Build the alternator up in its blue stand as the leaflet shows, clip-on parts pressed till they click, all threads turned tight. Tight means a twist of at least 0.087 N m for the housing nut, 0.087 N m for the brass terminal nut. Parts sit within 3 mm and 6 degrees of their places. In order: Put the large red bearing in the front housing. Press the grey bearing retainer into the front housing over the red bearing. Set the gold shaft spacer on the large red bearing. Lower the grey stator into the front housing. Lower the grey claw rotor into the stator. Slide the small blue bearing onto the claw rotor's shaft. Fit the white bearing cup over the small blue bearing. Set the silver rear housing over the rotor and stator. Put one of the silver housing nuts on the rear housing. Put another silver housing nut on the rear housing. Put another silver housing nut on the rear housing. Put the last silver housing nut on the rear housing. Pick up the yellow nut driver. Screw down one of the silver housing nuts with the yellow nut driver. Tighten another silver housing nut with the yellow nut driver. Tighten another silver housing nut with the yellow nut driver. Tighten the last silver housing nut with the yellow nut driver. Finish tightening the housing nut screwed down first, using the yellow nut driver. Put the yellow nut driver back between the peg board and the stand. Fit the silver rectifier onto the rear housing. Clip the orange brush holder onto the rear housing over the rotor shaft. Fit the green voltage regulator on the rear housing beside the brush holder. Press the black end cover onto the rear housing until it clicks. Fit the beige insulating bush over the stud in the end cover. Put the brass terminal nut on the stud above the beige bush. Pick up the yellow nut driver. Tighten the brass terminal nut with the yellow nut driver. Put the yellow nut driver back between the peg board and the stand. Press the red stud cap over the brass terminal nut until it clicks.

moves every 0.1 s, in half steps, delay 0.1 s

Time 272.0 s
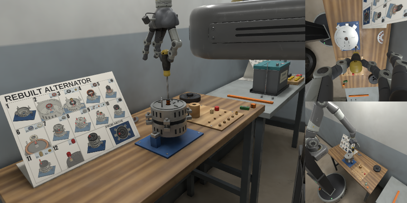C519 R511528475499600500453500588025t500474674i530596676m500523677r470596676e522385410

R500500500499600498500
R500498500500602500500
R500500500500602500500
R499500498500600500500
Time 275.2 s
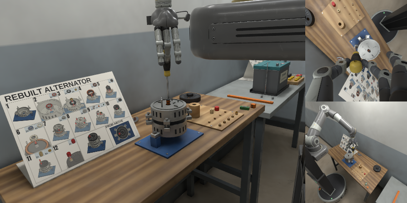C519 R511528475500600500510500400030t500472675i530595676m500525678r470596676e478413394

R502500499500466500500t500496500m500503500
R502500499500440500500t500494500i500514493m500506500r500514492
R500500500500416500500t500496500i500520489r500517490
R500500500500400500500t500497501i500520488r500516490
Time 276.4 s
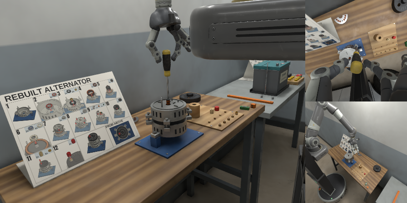C519 R511528475500600500587500550043t500466676i530624657m500532678r470624657e504391403

R499498498500394500500
R500498500500396500500
R500500500500396500500
R500500500500396500500
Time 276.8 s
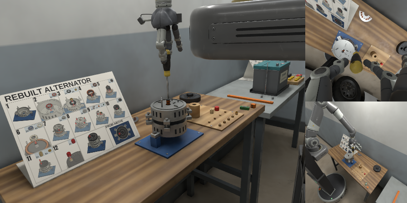C519 R511528475500600500521500598043t500466676i530624657m500532678r470625657e515387407

R500500500500394500500
R500500500498394501500
R502500499500394500500
R503500501500396500500
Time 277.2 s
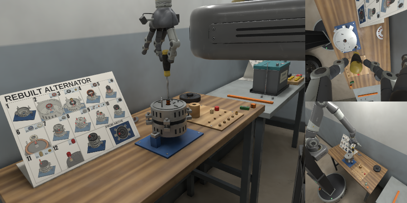C519 R511528475500600500442500581043t500466676i530624657m500532678r470625657e523385410

R500498500500396500500
R500498500500396500500
R500500500500394500500
R500502500500394500500
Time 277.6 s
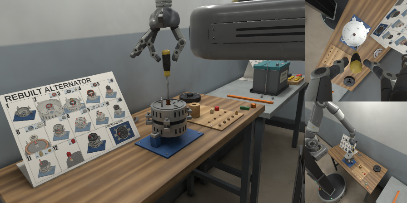C519 R511528475500600500401500512043t500466676i530624657m500532678r470625657e530383413

R500500500500396500500
R500500500500396500500
R500500500500394500500
R500500500500394500500
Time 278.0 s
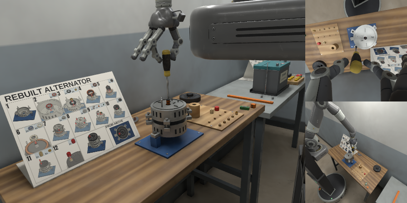C519 R511528475500600500424500435043t500466676i530624657m500532678r470625657e537383416

R500500500500394500500e520502510
R500500500500398500500
R500500500500412500500
R500500500500430500500e530504515
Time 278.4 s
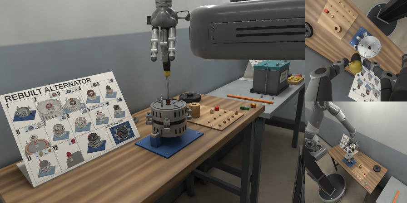C519 R511528475500600500495500400043t500466676i530624657m500532678r470625657e542384418

R500500500500460500500
hold
hold
hold
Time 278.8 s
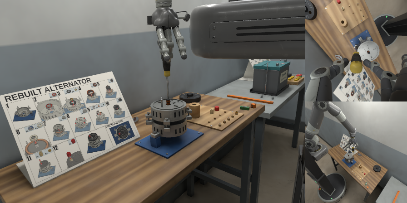C519 R511528475500600500520500402043t500466676i530624657m500532678r470625657e546384420

hold
R502500499t500509500m500492500
R502500499500502500500t500512500m500488500e512502505
R502500499500506500500t500503499m500496499e515504506
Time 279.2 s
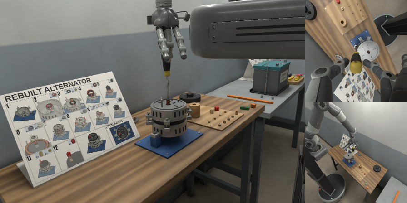C519 R511528475500600500520500402036t500469676i530624657m500529678r470625657e546384420

R502500499500512500500t500514495i500496503m500480493r500496504e508502504
R500500500500532500500t500524490i500494505m500464483r500493506
R500498500500558500500t500533485i500492506m500453474r500493506
R498498501500580500500i500492506r500492506
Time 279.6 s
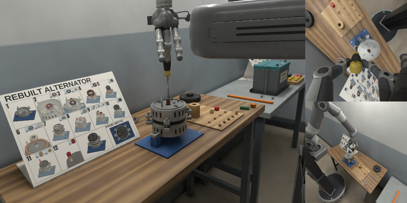C519 R512528475500600500500500400025t500474675i530620660m500523677r470620661e548384421

R500498500500594500500t500532485i500492506r500492506
R500498500500600500500i500492505r500492506
R500498500500602500500i500492505r500492505
R500498500500602500500i500492505r500492505
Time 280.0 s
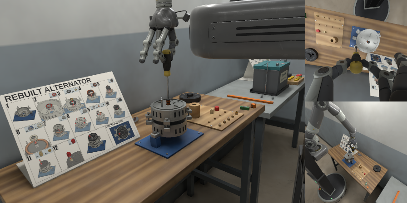C519 R512528475500600500426500433025t500475675i530609668m500523677r470610668e541383418

R500498500500602500500i500494504r500492505
R500498500500602500500i500494504r500492505
R500498500499602498500i500493504
R501498497499600498500i500493504r500497502
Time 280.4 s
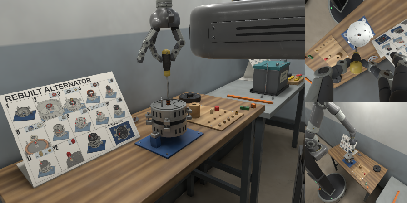C519 R512528475500600500400500497025t500475675i530603672m500523677r470602674e537383416

R499500498500600500500i500493504r500499500
R500500500500602500500
R502498499500602500500
R500498500499600498500i500498501r500498501
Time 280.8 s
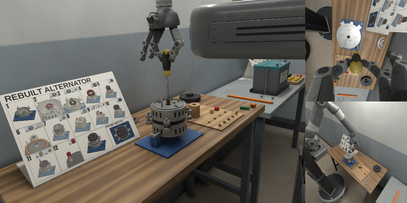C519 R512528475500600500428500569025t500475675i530596676m500523677r470599674e531383414

R499500498499600498500r500497501
R499500498500602500500
R501498497500602500500
R500498500500600500500r500498501
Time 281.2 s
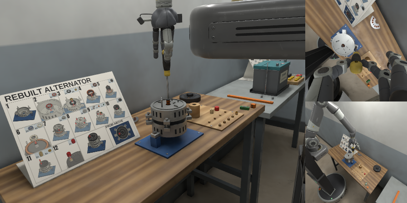C519 R512528475500600500499500600025t500475675i530595676m500523677r470597675e524384411

R500500500500600500500
R500500500499602498500
R499500498499602498500
R500500500500602500500
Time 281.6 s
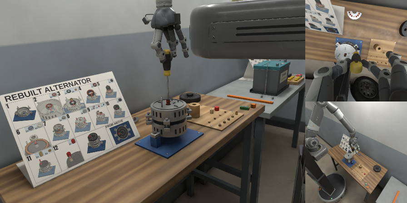C519 R512528475500600500571500570025t500475675i530595677m500523677r470595676e517386408

R500498500500602500500
R500500500500600500500
R498500501500600500500
R500500500500600500500
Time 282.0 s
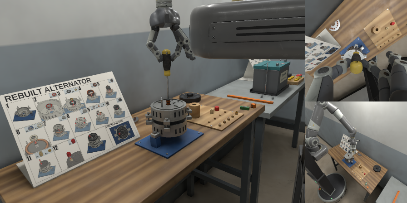C519 R512528475500600500600500498025t500475675i530595677m500523677r470595676e508389405

R500500500500600500500e446530477
R499498498500602500500
R499498498500598500500
R500500500499586498500
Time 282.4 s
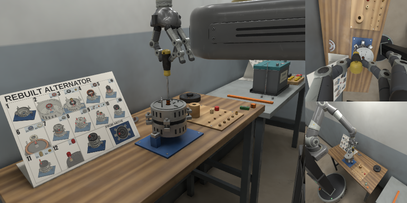C519 R511528475500600500569500427025t500475675i530595677m500523677r470595676e496396400

R501500502499568498500
R501500502500538500500
hold
hold
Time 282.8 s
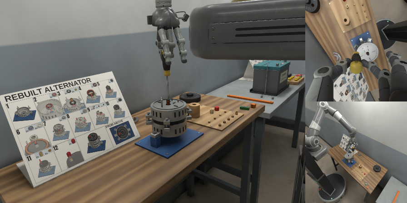C519 R511528475500600500533500405025t500475675i530595677m500523677r470595676e488402397

hold
R499500498500528500500
R499500498500552500500
R500500500502538499500
